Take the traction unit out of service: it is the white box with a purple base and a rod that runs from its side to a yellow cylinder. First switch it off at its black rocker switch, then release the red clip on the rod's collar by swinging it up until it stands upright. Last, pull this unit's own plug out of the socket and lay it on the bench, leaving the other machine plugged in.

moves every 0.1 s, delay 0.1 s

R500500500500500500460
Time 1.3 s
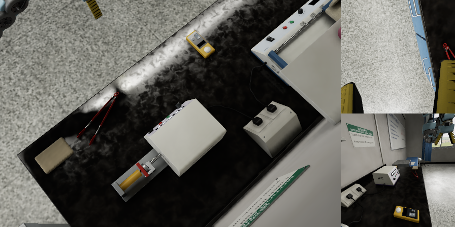C571 R417772453500600500565500424092e370715421

R505506490499505499460
R512515476497512497460
R517521466496516495460
R519521464495517495460
R519521464495517494465e499520493
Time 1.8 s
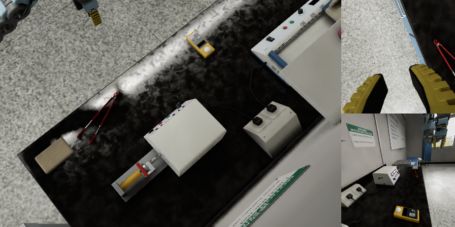C571 R422778442504600496550494414029e370722420

R519522464496517493500e497512491
R516521465496516494500
R519520464496516493500
R518522464496517492500
R517522464497517492500
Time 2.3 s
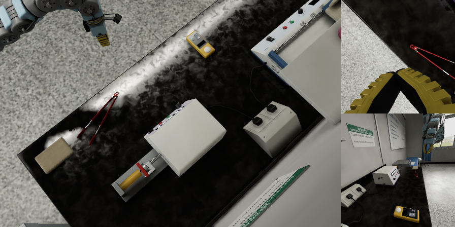C571 R433790422512598486519484403000e371732415

R518522464497517492500
R519521464497516492500
R519521464498516491500e503518485
R518521465499516490500e502519485
R518521465499516490500e502520485
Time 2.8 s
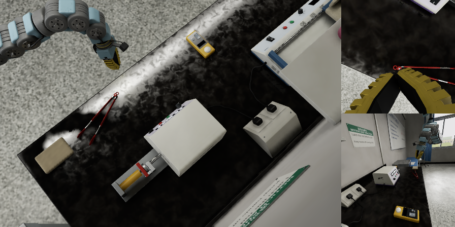C571 R442802402520595476485479403000e374745407

R518522464499516490500
R517521465499516490500
R519520465499515490500
R518522464500515490500
R518522464500515489500
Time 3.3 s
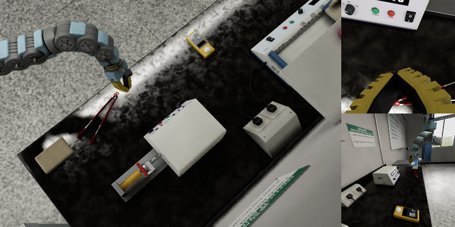C571 R452814383527590467454482413000e377756399

R518521464500515488500
R518520465501514488500
R519521465501514488500
R518522465501514488500
R513516475501510490500
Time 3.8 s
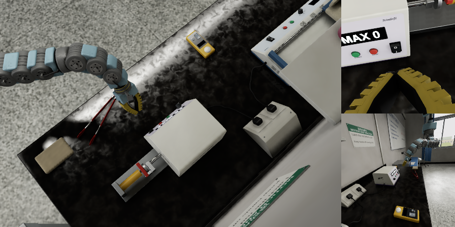C571 R462825362535584458428494430000e382767389

R505508488
hold
hold
R501503500
R505517497
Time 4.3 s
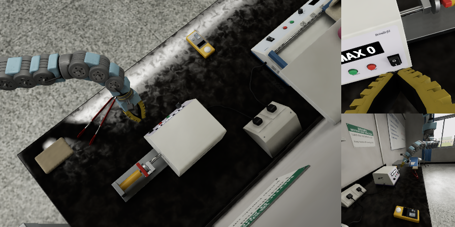C571 R465828358537582456424500435000e383771385

R510532494500499500500
R512539491500498500500
R512537492
R511526493
R509514493
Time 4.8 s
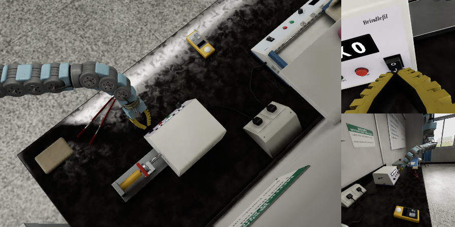C571 R470846354537582456425499434000e389780382

R507507494
R506505494
R504503495501499500500
hold
hold
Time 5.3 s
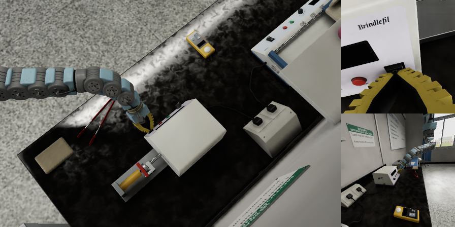C571 R473849352538582457426500433000e392783378

R502501498
Re500508495
Re499514492
R502501497e499515490
R502502498500500499500e499516490
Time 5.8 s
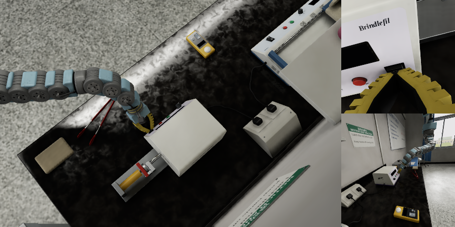C571 R473848352538582457426500433000e392785377

Re500515490
Re501515490
Re501513490
Re502512491
Re502511491
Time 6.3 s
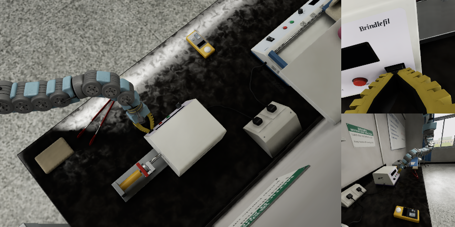C571 R473848352538582457425500433000e391793372

Re502510492
Re503507494
Re503508494
hold
Re503505497
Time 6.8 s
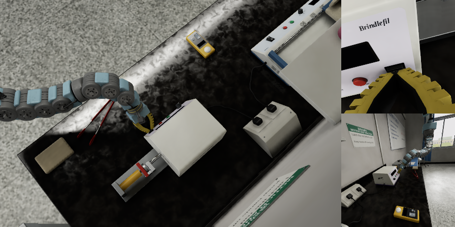C571 R473848352539582457426500433000e392798368

hold
Re502508496
hold
hold
hold
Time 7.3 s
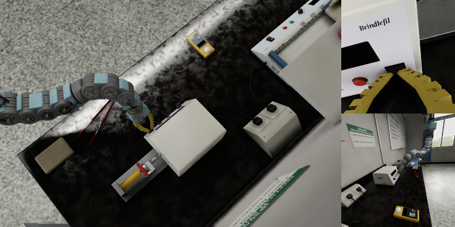C571 R473849352539582457426500433000e392801367

R501502498
hold
R501502498
hold
Re501508501
Re502509501
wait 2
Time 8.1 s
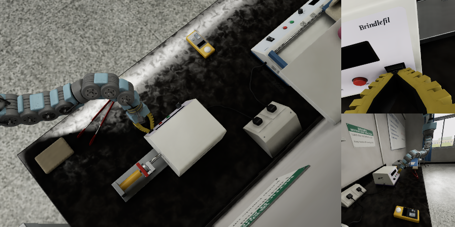C571 R473849352539582457426500433000e392803367

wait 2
Re501502502
Re501502503
Re500501503
Re500500503
Re500500504
Re500499504
Re500498504
Re500497503
Re500495503
Re501502503
R501502498500500501534
R492496502499500500500
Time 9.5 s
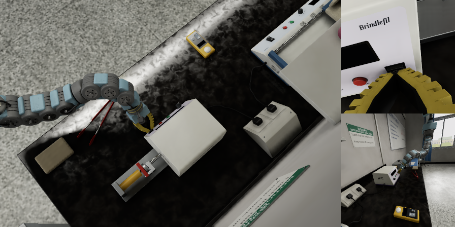C571 R473849352539582457426500433000e392803367

R478488507498500498500
R468484501496500496500e470521513
R469483484494500495500e462517523
R471479466493501494500e459508522
R467474452493502493500
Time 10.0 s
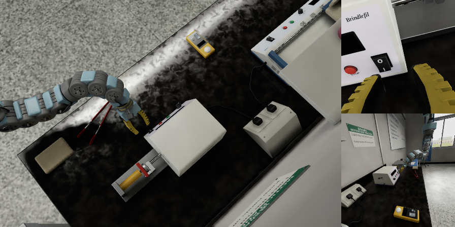C571 R464844352543578454427500432041e383810371

R469473438494503494500
R479478434495503496500
R497488446
R507491456
R505494467
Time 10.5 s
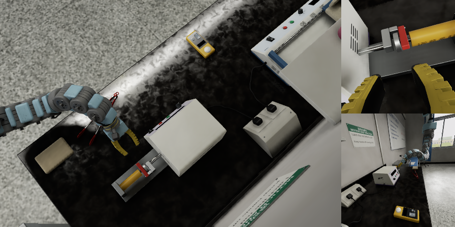C571 R456834325547571448426500433041e373813366

R501498485
hold
hold
R501502498
R508513490
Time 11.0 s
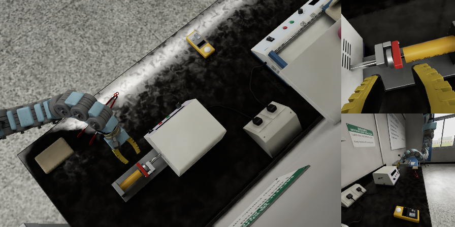C571 R456834319547571448426500433041e375813361

R515524482500500499489
R514522481
R510515488
R505506495
R502501499
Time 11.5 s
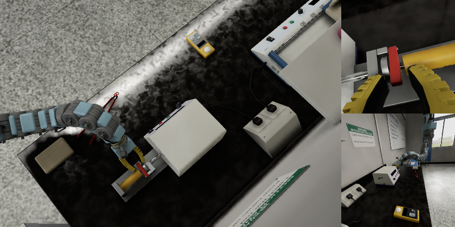C571 R462843311547571447425500433031e378816354

hold
R500500500500500500469
hold
hold
hold
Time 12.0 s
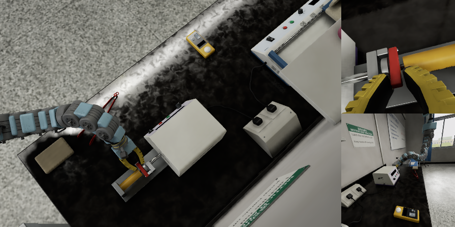C571 R463843311547571447426500433013e378817353

hold
hold
hold
hold
R501496497503500503500
R503491496507500506500
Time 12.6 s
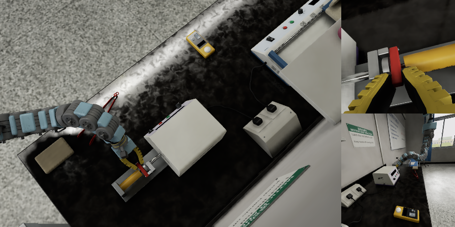C571 R462843312547571447426500433010e378817353

R506487493509500509500
R507487491511500510500
R508488490512500510500
R509489490512500511500
R510491489512499511500
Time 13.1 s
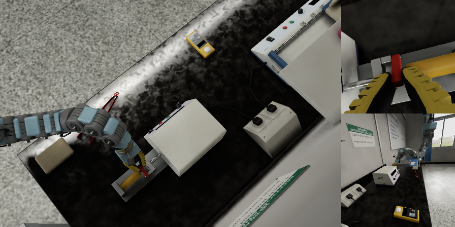C571 R465837308535585460425500433011e390803345

R511491488512499510500
R509493488511500509500
R507495490510500508500
R506496493507500505500
R504497495505500503500
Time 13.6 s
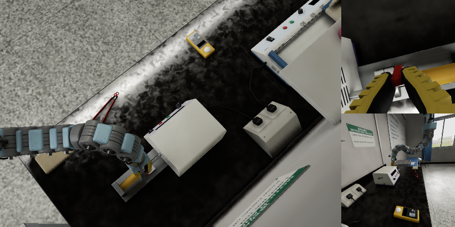C571 R471834302517597480426499433010e405781321

R502497498
R501497497
hold
hold
R502497498500500500540
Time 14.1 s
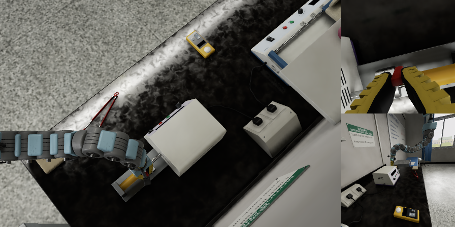C571 R471834302515597484426500433010e406780319

R502496498500500500540
R501496499500500500540
R497496501499500500533e497497501
R492485499497500498500e490498507
R487473497495500496500e484501517
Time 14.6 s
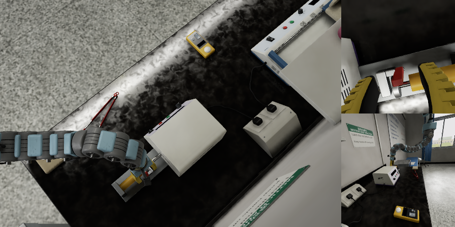C571 R471832301515597483426500433061e406778318

R483473497493500494500e480506527
R479481492491500492500e474512534
R476485488489500491500e471514540
R473487486488501490500e472516544
R473487486487501490500
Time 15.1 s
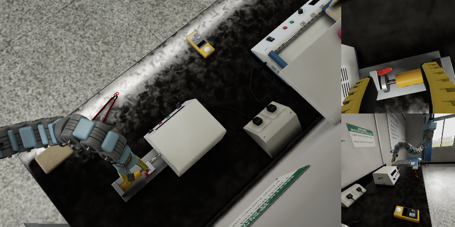C571 R461819298529591470426501432061e393782334

R479493488490501494500
R491498495494501498500
hold
hold
R500500500
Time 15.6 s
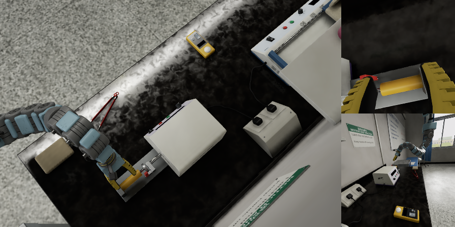C571 R453816293538583459426500433061e385788346

hold
B501500500
B505500500
B512500500
B520500500
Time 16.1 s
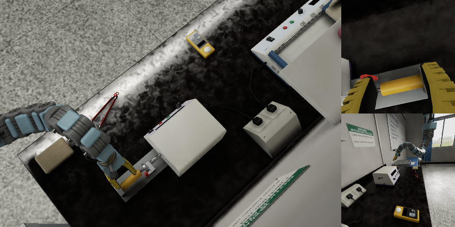C571 R454816294537583458426500433061e386788347

B528501500
B534501500
B540500499
B546500499
B552501500
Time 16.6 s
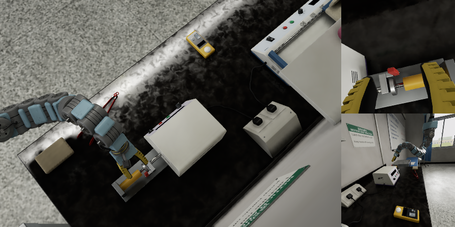C571 R466816304537583458426500433061e398788357

B556501500
B560501500
B564501499
B567501499
B568501499
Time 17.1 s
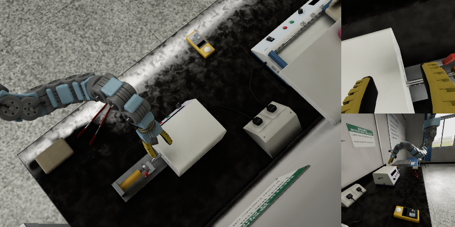C571 R490816326537583458425500433061e422788378

B569501500
B571501500
B571501500
B569502499
B567502499
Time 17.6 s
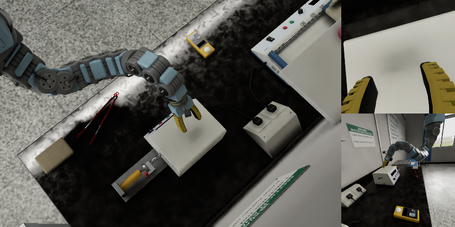C571 R519815351537583458425500433061e451788404

B565501499
B562501500
B558501500
B553501500
B548501499
